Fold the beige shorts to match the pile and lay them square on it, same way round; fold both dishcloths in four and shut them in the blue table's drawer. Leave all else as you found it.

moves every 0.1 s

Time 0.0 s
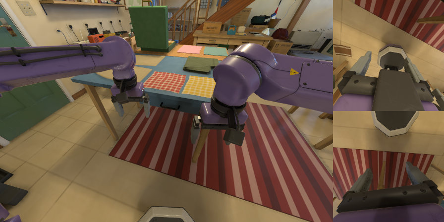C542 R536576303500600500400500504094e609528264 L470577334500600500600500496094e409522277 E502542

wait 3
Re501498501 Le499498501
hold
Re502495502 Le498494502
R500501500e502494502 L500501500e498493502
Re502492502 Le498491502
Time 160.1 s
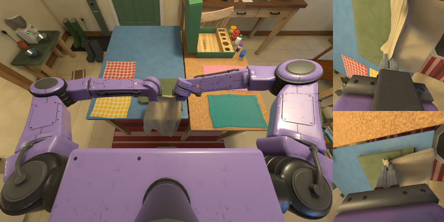C566 R521653347500593537500537407004e596569309 L484653347500593537500537407007e405585307 E500566

hold
hold
hold
hold
hold
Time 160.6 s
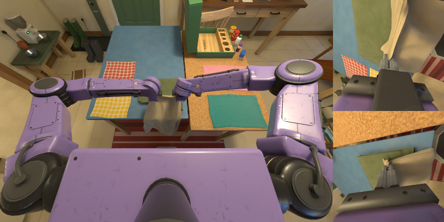C566 R521653347500593537500537407004e596569309 L484653347500593537500537407007e405585307 E500566

hold
hold
hold
hold
hold
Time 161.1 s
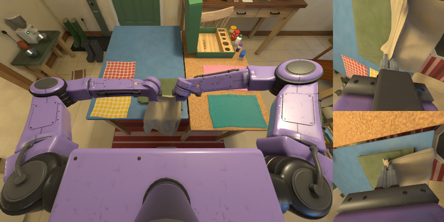C566 R521653347500593537500537407004e596569309 L484653347500593537500537407007e405585307 E500566

hold
hold
hold
hold
hold
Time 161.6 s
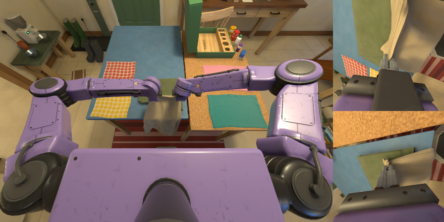C566 R521653347500593537500537407004e596569309 L484653347500593537500537407007e405585307 E500566

hold
hold
hold
hold
R500500503 L499499504
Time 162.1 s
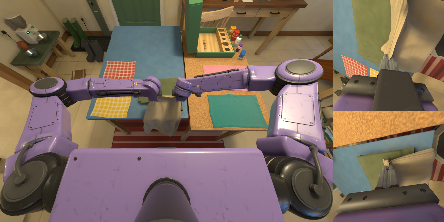C566 R521653347500593537500537407004e596569309 L484653347500593537500537407007e405585307 E500566

R500499505501500499500 L500497506501499500500
R500496509502500499500 L500495510
R501495512 L500494512502500500500
R501492516503500500500 L500492516503500500500
R502491518503500500500 L501491519504500500500e503497502
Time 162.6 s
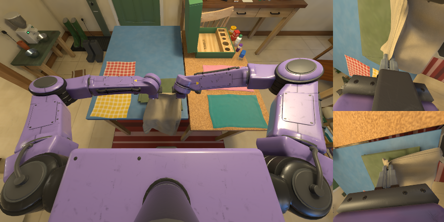C566 R521651352500592539501539408004e595569309 L485651352500592539500539408007e406584308 E500566

R502490520503501500500 L501489522504500500500
R502489522503501500500 L501489523504500501500
R501488523504500500500 L500488523
R501488523504500500500 L500488523503500500500
R501487523504500500500 L500487524504500500500
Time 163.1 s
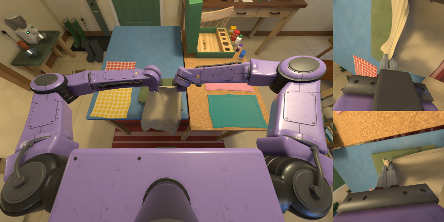C566 R522645361500590544500544410004e595567309 L485646361500590543500543410007e408582309 E500566

R501488523503500500500 L500487523504500500500e505496503
R501487523503500500500 L500487524504500500500
R501488523503500500500 L500487523503500500500
R501487523503500500500 L500487523503500500500
R501487523503500500500 L500487523503500500500
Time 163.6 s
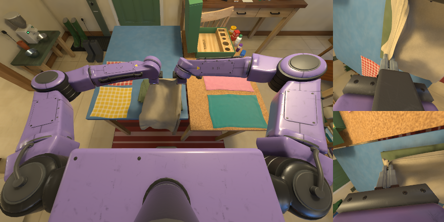C566 R522640371500588547500547412004e593565310 L485640371500588547500547412007e410580310 E500566

R501486523503500500500 L500487523503500500500
R501487522503500500500 L500486523503500500500e506495503
R501487522503501500500 L500486523503500500500e506495503
R501487522 L500486522503500500500e508496504
R501486522502500499500 L500486523503500500500e508494504
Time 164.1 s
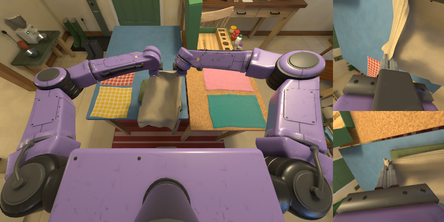C566 R522634381500587550500550413004e591564310 L486633381500587550500550413007e413578312 E500566

R501486522503500499500 L500486522503500500500e507494503
R500486522 L500486522503500500500e509495504
R500487522503500500500 L499486522503500500500
R500488523503500500500 L499487523503500500500
R500488523 L499487523503500500500
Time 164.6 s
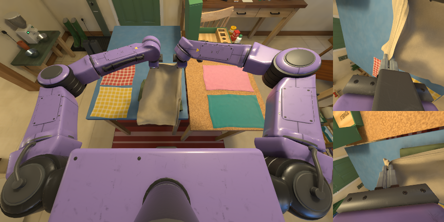C566 R522628390500585553500553415004e588563312 L486628390500585553500553415007e417577313 E500566

R500487523503500500500 L499487523503500500500
R500487522503500500500 L499487523503500500500
R500488521503500500500 L499488522503500500500
R500490520 L499489521503499501500e510497502
R500491518502500500500 L500491518503499500500
